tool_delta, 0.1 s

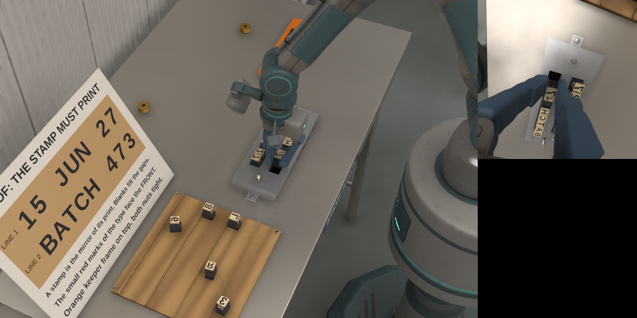R 79 1074 937, 0 100 1, -91 -1 42, 17. Base. Camera 1129, 0 76 66, 100 0 0

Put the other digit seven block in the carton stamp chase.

R500500507500500500495 B500500500
